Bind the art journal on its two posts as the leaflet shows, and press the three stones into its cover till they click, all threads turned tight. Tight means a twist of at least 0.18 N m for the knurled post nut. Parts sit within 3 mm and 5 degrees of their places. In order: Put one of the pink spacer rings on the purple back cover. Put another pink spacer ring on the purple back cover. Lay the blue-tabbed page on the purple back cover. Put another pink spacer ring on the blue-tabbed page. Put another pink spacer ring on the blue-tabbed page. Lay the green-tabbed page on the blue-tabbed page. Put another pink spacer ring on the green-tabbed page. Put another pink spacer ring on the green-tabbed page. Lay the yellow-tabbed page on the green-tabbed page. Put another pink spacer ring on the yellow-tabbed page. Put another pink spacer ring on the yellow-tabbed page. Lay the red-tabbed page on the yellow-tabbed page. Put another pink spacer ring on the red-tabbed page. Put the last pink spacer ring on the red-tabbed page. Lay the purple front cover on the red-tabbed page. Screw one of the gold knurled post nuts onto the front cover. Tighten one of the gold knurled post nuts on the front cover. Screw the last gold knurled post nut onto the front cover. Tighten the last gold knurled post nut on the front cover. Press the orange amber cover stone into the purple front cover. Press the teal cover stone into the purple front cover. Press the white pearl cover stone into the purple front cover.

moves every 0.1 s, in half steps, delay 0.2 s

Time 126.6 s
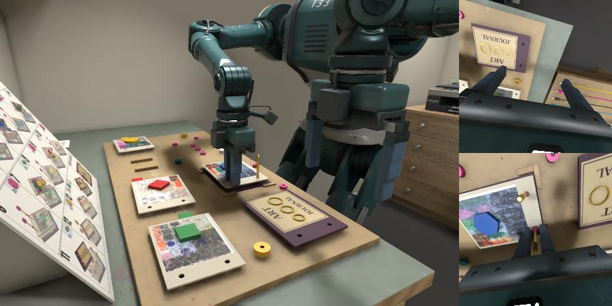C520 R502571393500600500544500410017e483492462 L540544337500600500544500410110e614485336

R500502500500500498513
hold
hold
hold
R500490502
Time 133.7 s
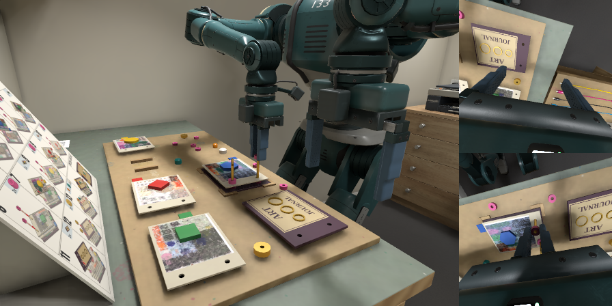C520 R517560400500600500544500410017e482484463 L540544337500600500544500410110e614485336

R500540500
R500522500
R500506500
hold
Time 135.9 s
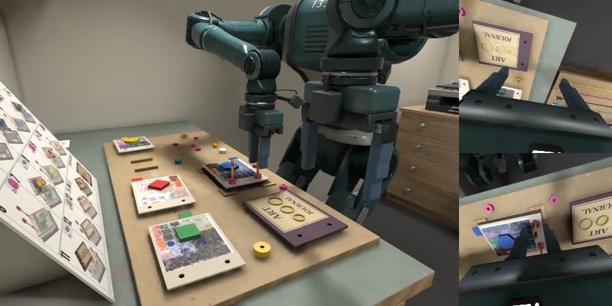C520 R517561401500600500544500410030e482485463 L536545337500600500544500410097e611485335

R466436558 L398536520500502502500
R455462577 L398536520e394510505
R450486586 L399534518e393510513
R447502590 L399534518498502500500e396516522
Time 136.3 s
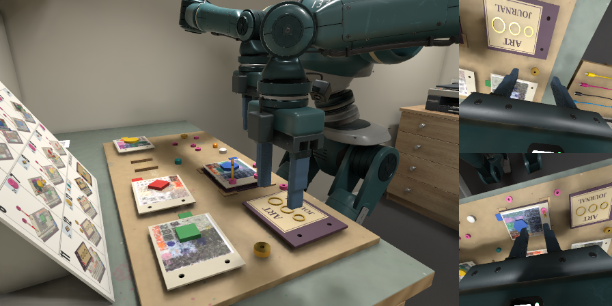C520 R512543408500600500544500410030e476475472 L516553341500600500543500410064e589487333

R447508592 L399536518500504502500e395520530
R447508592 L409532516
R449506590 L432522511
R447506592e489500606 L456514508
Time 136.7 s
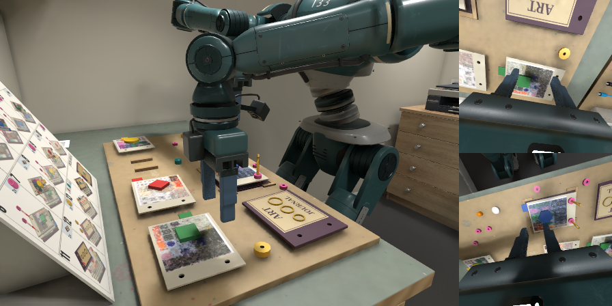C520 R501542427500600499544499410030e467472493 L493561345500600500541500409064e566490337

R447506590e500498601 L483506504
R449506588e505504606
R449506590e514506605 L500498498
R447506592
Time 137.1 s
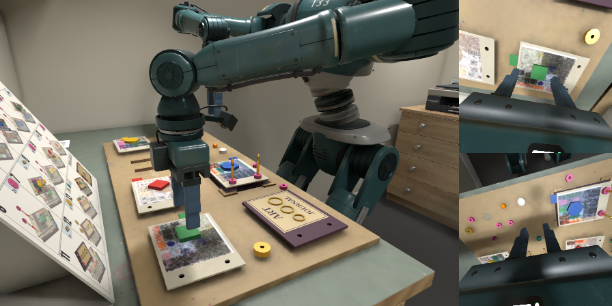C520 R489543447500600499544499410030e464472516 L483564347500600500541500409064e556493342

R447506592502500500500
R447504592
R449504588
R455504578502502500500
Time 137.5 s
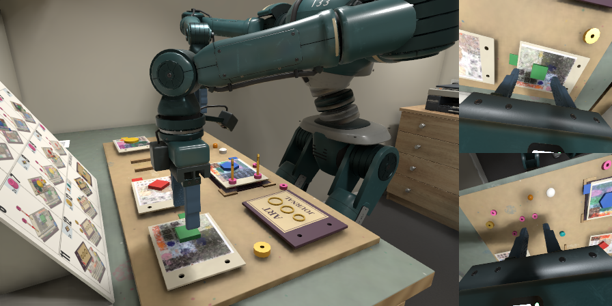C520 R478544467500600499544499410030e469475540 L483564347499600500541500409064e557493341

R465504560
R479502535
R492502513
hold
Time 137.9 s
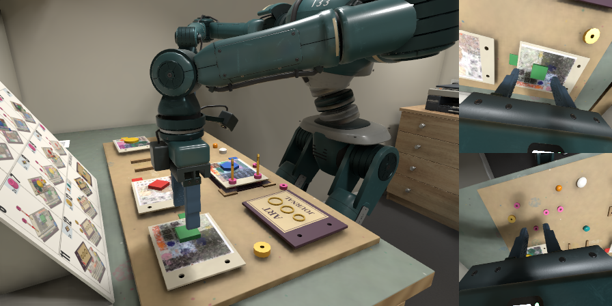C520 R469545483500600500543500410030e477478557 L483564347499600500541500409064e557493341

R500500500
hold
L501508496
L501522490498500498500
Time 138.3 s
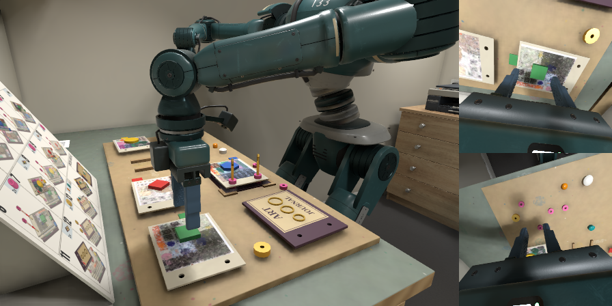C520 R468545485500600500543500410030e478478558 L483564347499600500541500409064e557493341

L504532488
L501534494500500500500
L500528498
hold
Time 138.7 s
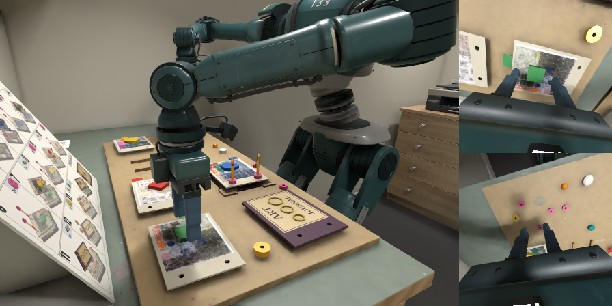C520 R468545485500600500543500410030e478478558 L484569345501600500541499409064e556494342

L500502500
L500500500500500500460
L500500500500500500460
L500500500500500500460
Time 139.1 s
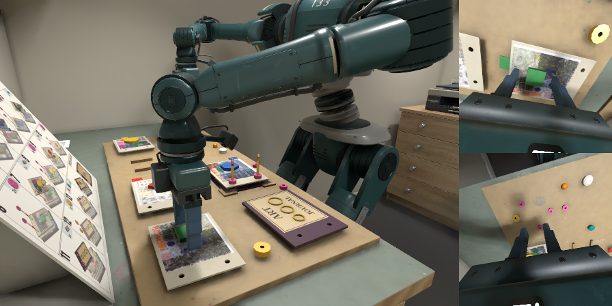C520 R468545485500600500543500410030e478478558 L484572345500600500541500409064e556496342

hold
hold
hold
L500498500
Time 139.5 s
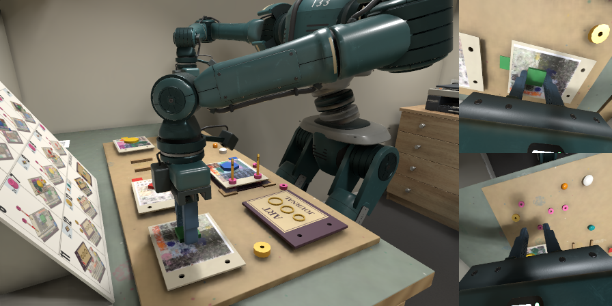C520 R468545485500600500543500410030e478478558 L484572345500600500541500409034e556496342

L500482500
L502460502
L502436512
L504422529
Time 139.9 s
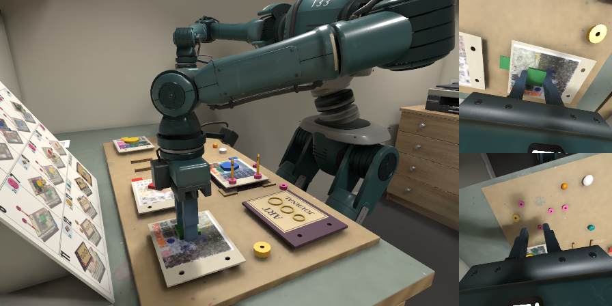C520 R468545485500600500543500410030e478478558 L484569345500600500541500409033e556495342

L510430558
L516452585
L520474604
L519488608
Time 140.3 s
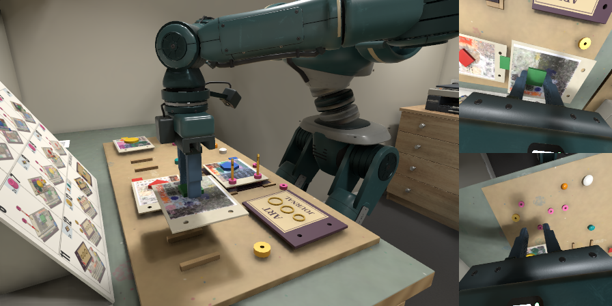C520 R468545485500600500543500410030e478478558 L485554354500600500541500409033e558489340

L519496610
L519496610500498500500e467494518
L519496610e463492521
Re500490498 L519496610
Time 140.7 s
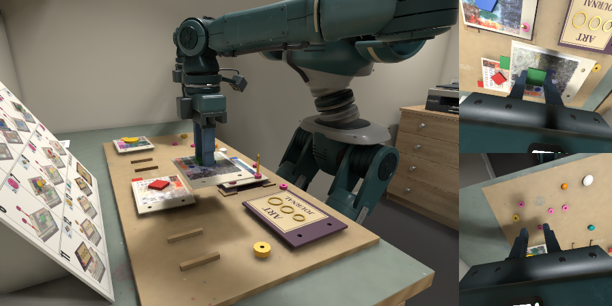C520 R468545485500600500543500410030e478478558 L489552378500600499541499409033e555488342

L519496610502500498500
L519496608
L521498610
L520500604500498500500
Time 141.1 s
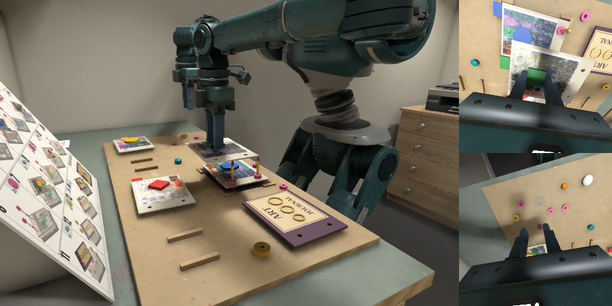C520 R468545485500600500543500410030e478477558 L493550402500600500542500409033e546487347

L514512577
L507522549
L503516523
hold
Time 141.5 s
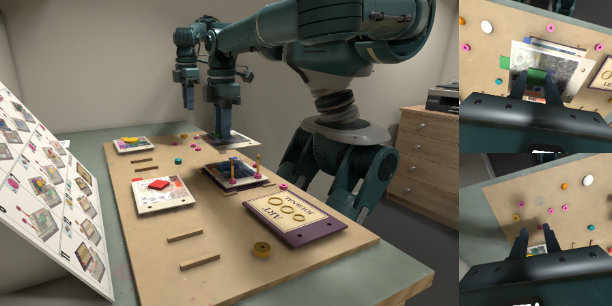C520 R468545485500600500543500410030e478477558 L496552422500600499543499410033e535488357

L500500500
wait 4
L500500498
hold
hold
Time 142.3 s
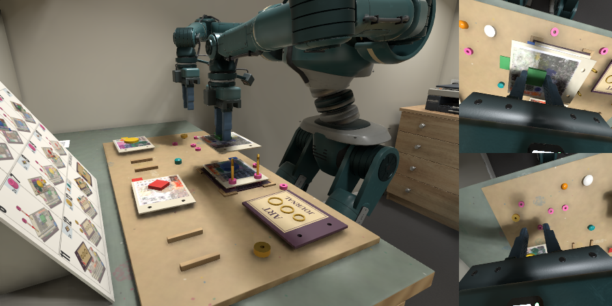C520 R468545485500600500543500410030e478477558 L496553423500600500543500410033e533490359

hold
L508500483
L515500468
L515500462500498500500
